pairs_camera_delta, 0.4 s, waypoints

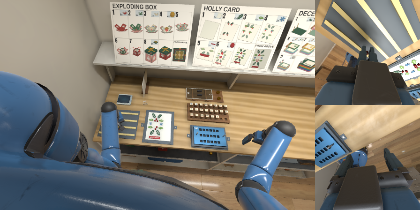R 529 221 808, 0 53 85, 92 33 -21, 94. L -247 138 939, -1 53 85, 87 -42 27, 11. Base. Head 23 58. Camera 919, 0 -53 -85

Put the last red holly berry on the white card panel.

R: position x=+0 y=+0 z=+0 | L: position x=+147 y=-12 z=+12 rotation rx=-0.1 ry=-8.2 rz=-14.0 grip=-1 | base forward=+0 left=+0 turn_left=+0.0
